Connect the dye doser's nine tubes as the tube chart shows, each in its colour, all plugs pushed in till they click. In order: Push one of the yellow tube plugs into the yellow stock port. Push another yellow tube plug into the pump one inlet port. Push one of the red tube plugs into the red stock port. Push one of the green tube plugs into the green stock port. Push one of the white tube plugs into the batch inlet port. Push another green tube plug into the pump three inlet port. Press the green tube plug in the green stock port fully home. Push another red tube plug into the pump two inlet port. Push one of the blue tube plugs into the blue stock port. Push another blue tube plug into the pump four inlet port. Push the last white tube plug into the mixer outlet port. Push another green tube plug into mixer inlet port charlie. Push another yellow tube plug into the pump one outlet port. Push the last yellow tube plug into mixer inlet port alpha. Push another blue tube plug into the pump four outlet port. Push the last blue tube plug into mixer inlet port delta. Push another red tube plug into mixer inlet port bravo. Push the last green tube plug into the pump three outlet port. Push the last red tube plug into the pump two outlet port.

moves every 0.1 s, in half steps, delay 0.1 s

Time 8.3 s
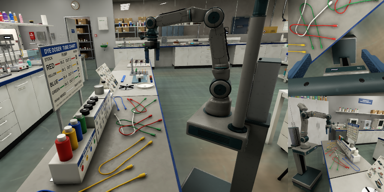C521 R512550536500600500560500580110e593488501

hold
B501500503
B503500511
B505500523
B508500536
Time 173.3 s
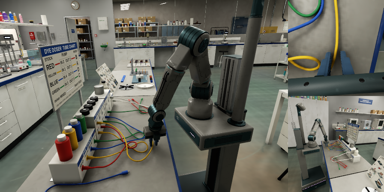C521 R508651450494597525597500524024e548513429

R500500500
R500496500500500500504
R500476500
R502454502500502500500
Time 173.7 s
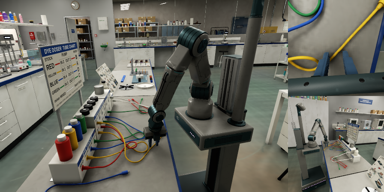C521 R508650451494597525597500524028e547513429

R502452514502506502500
R505462531504510502500
R507470559512522501500
R513472584516534500503
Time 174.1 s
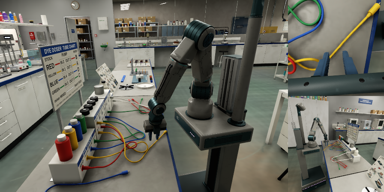C521 R509642454494596527598500519028e553508433

R517478603520542500500
R516484606522544500500
R515490598520540500500
R513496580516532498500
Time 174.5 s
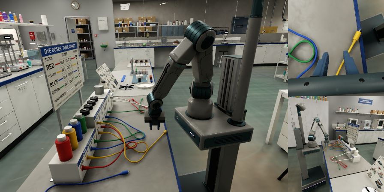C521 R512637475504591540600500490031e554509431

R508500549
R502500518504506500500
R500500502
hold
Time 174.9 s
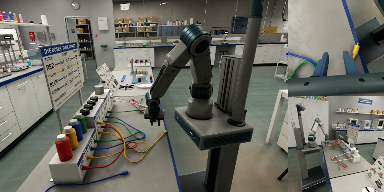C521 R513637483509589544598500479031e550512430

hold
hold
R512506499500508500488
R526514501500518500500
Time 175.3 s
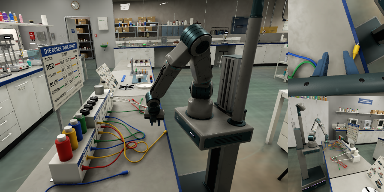C521 R513637483509589544598501479027e550512429

R540522501500528498500
R546526499500534498500
R548532499500538500500
R544534499500536500500
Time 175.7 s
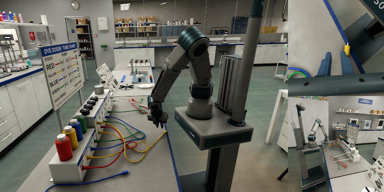C521 R521642483519589542591500459019e547514428

R534530500498528500500
R522522500498520500500
R510514501
R502510500
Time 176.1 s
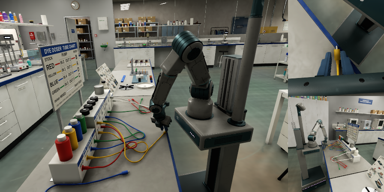C521 R528647483526589537582500443019e541518427

R500512500500500500500
R498514500
R496510504
R491506505
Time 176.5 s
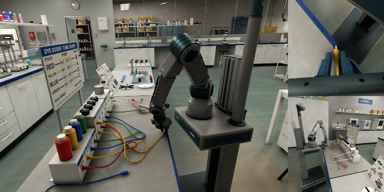C521 R528650483526589537582500443019e539520427

R493508505
R496512502
hold
hold
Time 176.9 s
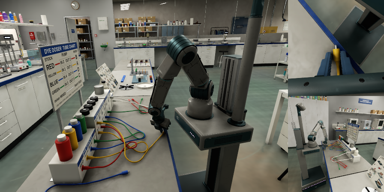C521 R526652484526589537582500443019e536522427

hold
R500500500500500500481
hold
hold
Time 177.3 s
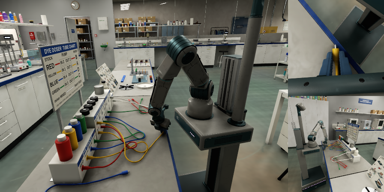C521 R526652484526589537582500443013e536522427

hold
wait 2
R498480502500498500500
R490456501500496500500
R472424497500490500500
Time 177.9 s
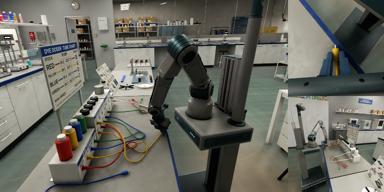C521 R526649484525589537583500444013e537521427

R454402497500484500500
R439392503500480500500
R436392517502480500500e554446542
R432394533502478500500e539452551
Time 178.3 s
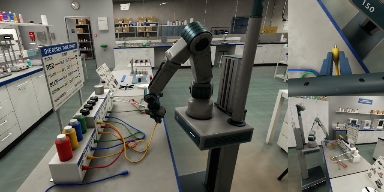C521 R516630484521590539588500453013e550510431

R432398547502476500500
R435404557502464500500
R437414561502452500500
R436430563502440500500
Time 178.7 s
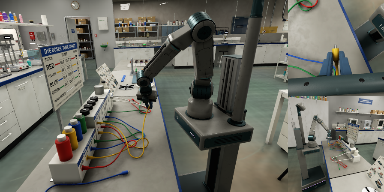C521 R503610493512589543596500473013e558500443

R434448565502434500500
R432466569502432500500
R432482571500432500500
R429498572500432502500
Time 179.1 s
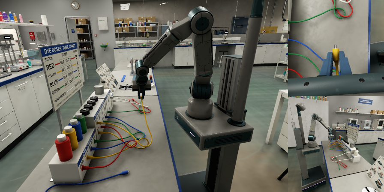C521 R490600507492589545598500518013e561493457

R428508570500434502500
R432518563500440502500e453504545
R437522555500446502500e447508540
R440524550502452502500e446510546
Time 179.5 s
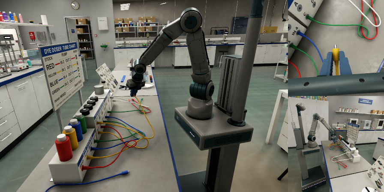C521 R476602520474589536581500558013e554492470

R443526544500454500500e451510559
R445530540500456500500e454514567
R446532534500458500500e457514576
R442534532500456502500e456518584
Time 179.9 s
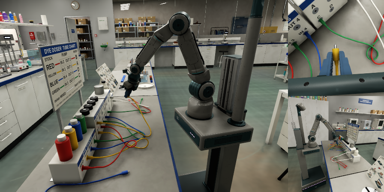C521 R465608529464589527559499581013e543494480

R440538529500454502500e455524592
R437544527498452500500e454532599
R424552528498444500500e451546615
R416556529498440500500e450560623
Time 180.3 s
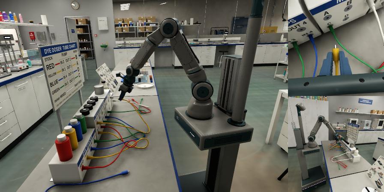C521 R453616535458589514530499596013e534499497

R419550525498452502500e452560599
R436534515498470502500e461550564
R463518504500486502500
hold
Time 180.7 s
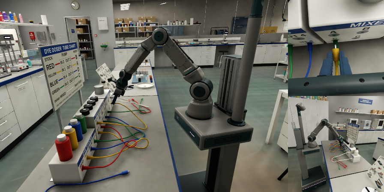C521 R438624540455589500500500600013e525510516

hold
hold
hold
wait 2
R488502499
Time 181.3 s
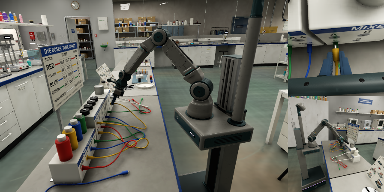C521 R438625540455589500500500600013e524511517

R478504500
R474504499
R478502500
R482498498
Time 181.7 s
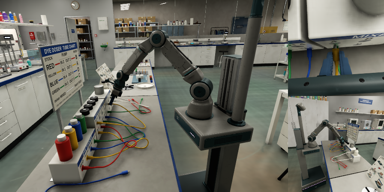C521 R434626540455589500500500600013e521513517

R480500500
R474500501
R470500501
R470500501
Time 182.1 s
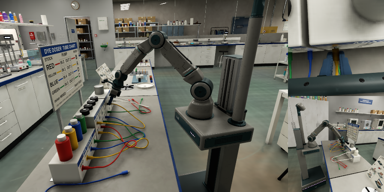C521 R431625540456590500500500600013e519514516

R480500502
R488500501
R498500502
R500500500
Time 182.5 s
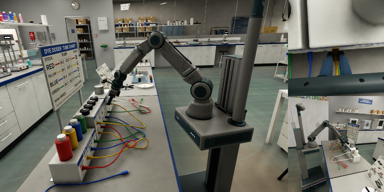C521 R431625540456590500500500600013e519515515

R500500500
hold
hold
R500500500500500500515
hold
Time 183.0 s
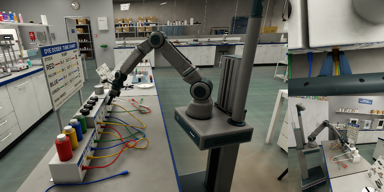C521 R431626540455589500500500600013e519514516

R500500500
hold
R502488500
R504470500
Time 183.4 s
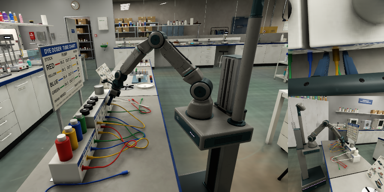C521 R431625540455589500500500600028e519514516

R509460491500504498500
R517470476499510494503
R524484450498524486500
R529494425497542475500e486486394
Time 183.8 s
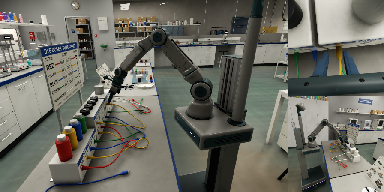C521 R434619537458591502505500600031e522510511

R531498405493556469500
R532502399491560469500
R532504399489562471500
R532506399487562472500
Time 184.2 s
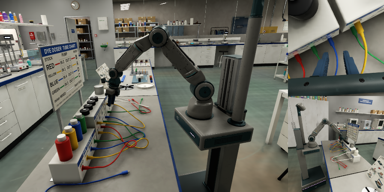C521 R440619518478597509541501591031e519509489

R532506395485562476500
R532508395482562480500
R531508391484564484500
R533510391485566488500
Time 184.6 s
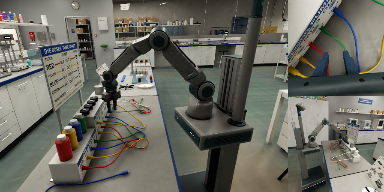C521 R446620497497600503576501565031e518511475

R533510387487566492500
R533512389490566497500
R533514387494566497500
R533518387500568500500
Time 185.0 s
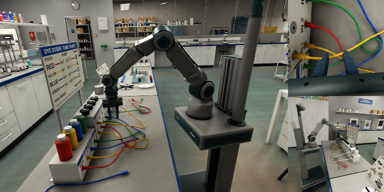C521 R452622474501600496597500523031e521511464

R533520387504568500500
R535522389510566499500
R533524391515566496500
R532524393517566494500
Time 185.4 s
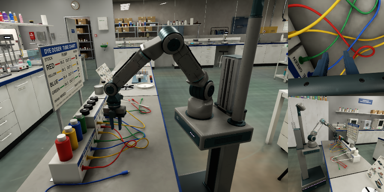C521 R459626451500600500597500477031e527512448

R530526397519564490500
R530526399522562486500e521574402
R529530401524562483500e513590405
R531530401522560480500e501594422
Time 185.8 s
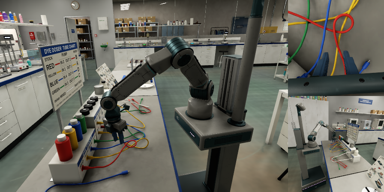C521 R465632430511599513577500437031e533524428

R531530403521560476500
R529532407517560474500
R526534416513552473500
R519532436508538479500
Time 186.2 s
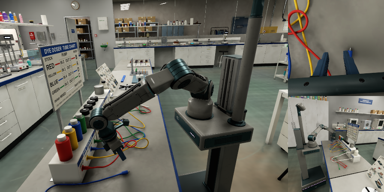C521 R471638410533593517545500411031e531542415

R513522459503524488500
R504512482501510494500
R500502496
R498500502500500500500
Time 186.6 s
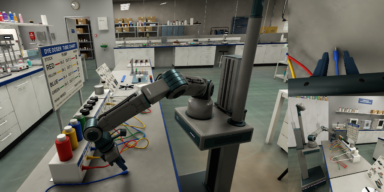C521 R473642403543589515532500405031e526552414

hold
hold
R500520502
R498538502
R498548502
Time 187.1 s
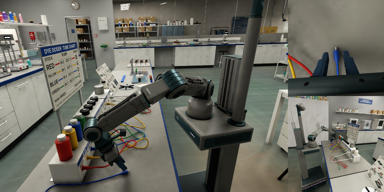C521 R473643403543589515532500405031e525552414

R498540500
R502528500
R500516500
hold
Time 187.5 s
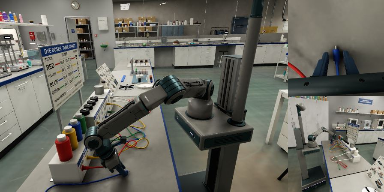C521 R473651403543589515532500405031e523558414

R500502500
hold
R500500500500500500469
hold
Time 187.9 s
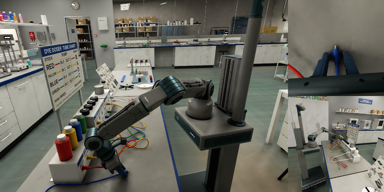C521 R473652403543589515532500405031e523558414

hold
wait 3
R502478504500496500500
R505452509500492500500
R510416521500482500500
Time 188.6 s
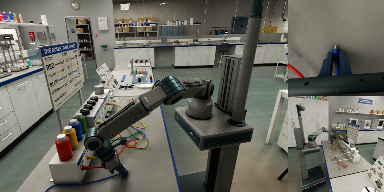C521 R473651403543589515532500405013e524557414

R514396536500472500500
R515392548500468500500e545420507
R514400558500466500500
R509416578502466498500
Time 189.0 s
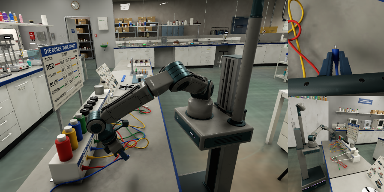C521 R475632410539589521548500412013e530543415

R503428597502464498500
R497442612500458500500
R492452620500454500500
R490462626502450500500
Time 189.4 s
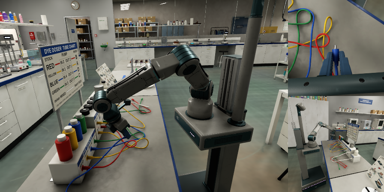C521 R476617428533589531569500427013e537528420

R487470629502448500500
R485478629502448500500
R481482631500448500500
R473490630500448500500
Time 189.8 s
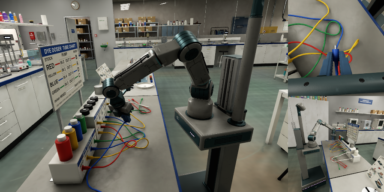C521 R474611453520589540590500456013e541517429

R467496627500446502500
R462504620502444502500
R459508610502442502500
R459512592502438500500
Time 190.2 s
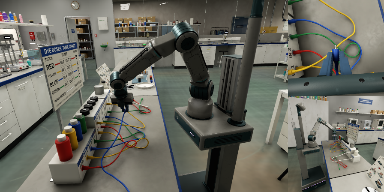C521 R469609479504589545600500492013e540509440

R462514572500434500500
R463516556500434502500
R464518550500434502500
R462520548500434502500
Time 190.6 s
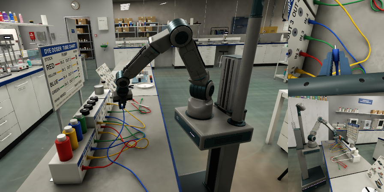C521 R461612495484589542593500536013e537505451

R463520546500434500500
R463520544500434500500
R463522540500436500500
R465522538498440500500
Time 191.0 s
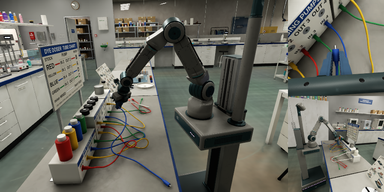C521 R454617504467589531567499574013e532502467

R466520536498442500500e479502612
R466518536500444502500e483508615
R464518534500446500500e484516621
R462518536500448500500e486524623
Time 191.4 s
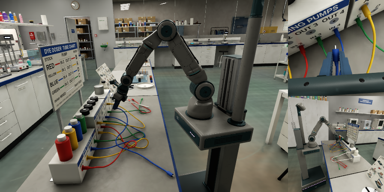C521 R447621512457589515532500595013e528502489

R460518534498458500500e486532607
R461518526498468500500
R474512513
R489504505500494500500
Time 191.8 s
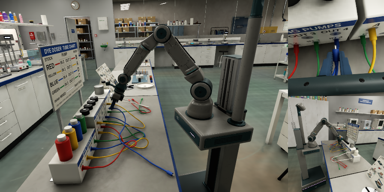C521 R439625518455589501503500600013e525508510

hold
hold
hold
hold
